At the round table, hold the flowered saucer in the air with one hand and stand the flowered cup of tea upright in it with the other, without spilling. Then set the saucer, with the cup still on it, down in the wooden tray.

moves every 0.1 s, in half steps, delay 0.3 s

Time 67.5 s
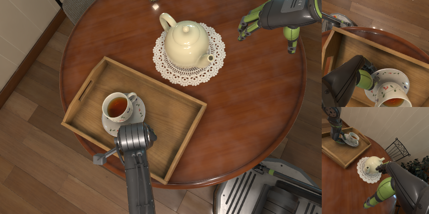C572 R545629330500600500408500540096t515487623i521605624m504606625r488607622l472605602e632616341 L453682290460563566467423554001t514463623i521447625m503448625r487451622l473450609e484625202

hold
hold
hold
hold
hold
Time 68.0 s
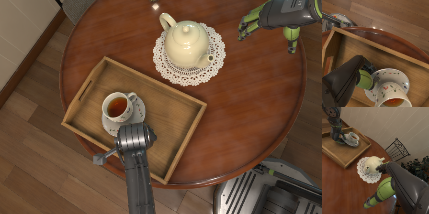C572 R545629330500600500408500540096t515487623i521605624m504606625r488607622l472605602e632616341 L453682290460563566467423554001t514464623i521447625m503448625r487451622l473450609e484625202

hold
hold
hold
Lt502483494m502509495
hold
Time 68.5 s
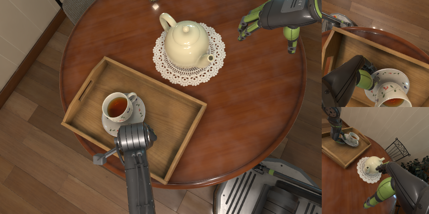C572 R545629330500600500408500540096t515487623i521605624m504606625r488607622l472605602e632616341 L453682290460563566467423554001t514464623i521447625m503448625r487451622l473450609e484625202

hold
hold
L500498497
hold
hold
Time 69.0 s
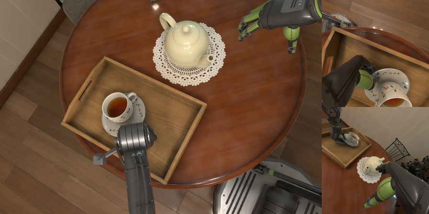C572 R545629330500600500408500540096t515487623i521605624m504606625r488607622l472605602e632616341 L453682290460563566467423554001t515464623i521447625m504448625r487451622l473450609e484625202

hold
hold
hold
hold
hold
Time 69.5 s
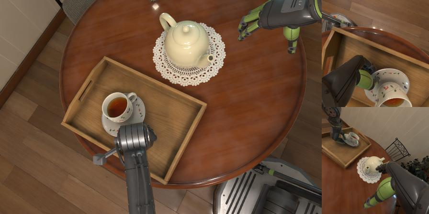C572 R545629330500600500408500540096t515487623i521605624m504606625r488607622l472605602e632616341 L453682290460563566467423554001t515464623i521447625m504448625r487451622l473450609e484625202

hold
hold
hold
hold
Lt501484494m501510494r502506497
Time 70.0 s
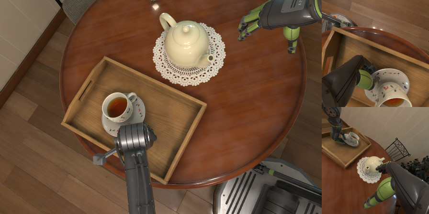C572 R545629330500600500408500540096t515487623i521605624m504606625r488607622l472605602e632616341 L453682290460563566467423554001t515464623i521447625m504448625r487451622l473450609e484625202

hold
hold
hold
Lr500505497
L500498497498500499500t501487496i499510496m499509495r500503498
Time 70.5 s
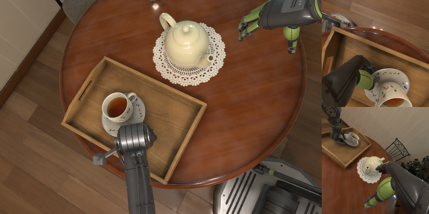C572 R545629330500600500408500540096t515487623i521605624m504606625r488607622l472605602e632616341 L453682290460563566467423554001t515464623i521447625m505448625r488451622l473450609e484625202

L501496496t500496499i500503499m499503499r500501500
L504494495t500501500i500499500m500499500r501499500l500499500
L506492492t500503500i500497500m501497500r501497500l500496500
L506494490t500504500i500496500m501496500r501496500l500495500
L506494487r500497500
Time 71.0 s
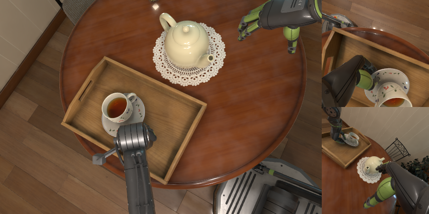C572 R545629330500600500408500540096t515487623i521605624m504606625r488607622l472605602e632616341 L453682290460564566467423555002t515464623i520447625m505448625r487451622l473450609e484625202

L506496487t500501500i500498500m500498500
L510496485t500498500m500500499r500500499l500499500
L514496480t500499500i500495500m500496499r501496499l500494500
L515492476m499494499r500490499l500492500
L513484475t500505501i500493500m499491499r500491499l500488500
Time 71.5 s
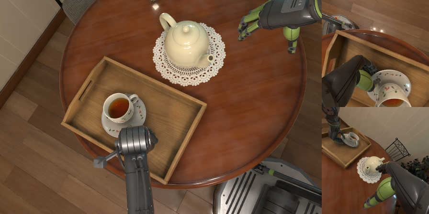C572 R545629330500600500408500540096t515487623i521605624m504606625r488607622l472605602e632616341 L454682288460564565466423555012t515469623i521442626m506443626r488445623l473445609e483624200

L512466476i500495500m498493500r499491500l500491500
L512448479t500507501i500494500m499494501r499493500l500491500
L515430476t500506500i500495500m499496501r499494500l500494500
L517418470t500505500i500495500m499496501r500495500l500495500
L521408466t500506500i500494500m500495500r500495500l500494500
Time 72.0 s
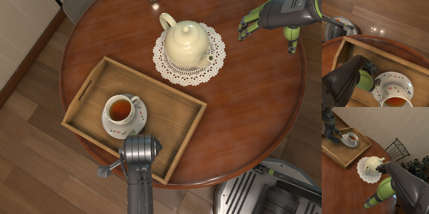C572 R545629330500600500408500540096t515487623i521605624m504606625r488607622l472605602e632616341 L458678282460564565466423555022t515471624i521435626m505433624r488435621l472433609e480623193

L521410466m500496500r500495500
L518430473t500505500i500496500m500496500r500496500l500496500e498460477
Re500500500 L513452482
L506476490
hold
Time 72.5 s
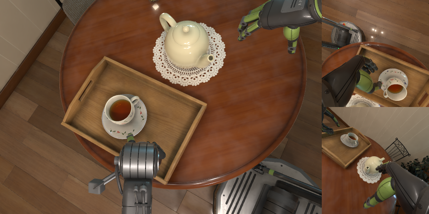C572 R545629330500600500408500540096t515487623i521605624m504606625r488607622l472605602e633616341 L462658275460564566467423555036t515479624i521427626m504427625r488427621l472425609e478612185

L500500497
hold
hold
hold
hold
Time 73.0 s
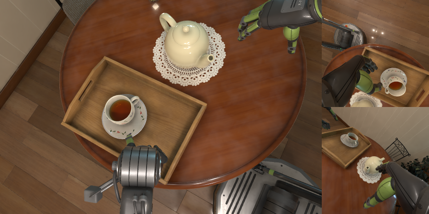C572 R545630330500600500408500540096t515487623i521605624m504606625r488607622l472605602e632616341 L464650272460564565467423555043t514482624i521424626m504424625r488424621l472422609e478608183

hold
hold
hold
hold
hold
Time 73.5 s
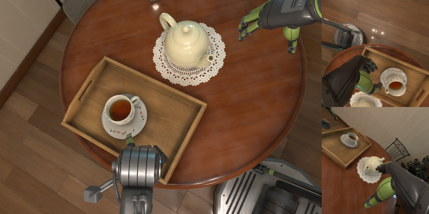C572 R545629330500600500408500540096t515487623i521605624m504606625r488607622l472605602e632616341 L464650272460564565467423555043t514482624i521424626m504424625r488424621l472422609e478608183

hold
hold
hold
hold
hold
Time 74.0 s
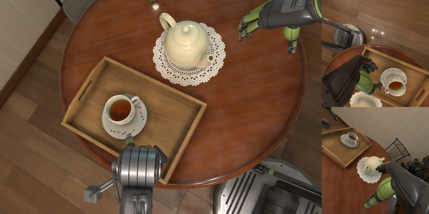C572 R545629330500600500408500540096t515487623i521605624m504606625r488607622l472605602e632616341 L464650272460564565467423555043t514482624i521424626m504424625r488424621l472422609e478608183

hold
hold
hold
hold
hold
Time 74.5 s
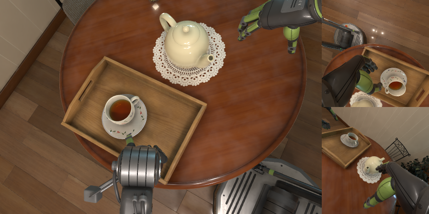C572 R545629330500600500408500540096t515487623i521605624m504606625r488607622l472605602e632616341 L464650272460564565467423555043t514482624i521424626m504424625r488424621l472422609e478608183

hold
hold
hold
hold
hold
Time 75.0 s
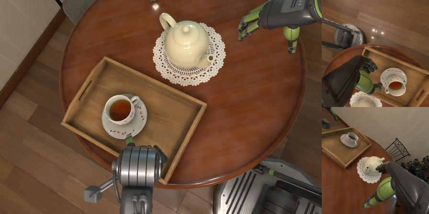C572 R545629330500600500408500540096t515487623i521605624m504606625r488607622l472605602e632616341 L464650272460564565467423555043t514482624i521424626m504424625r488424621l472422609e478608183

done
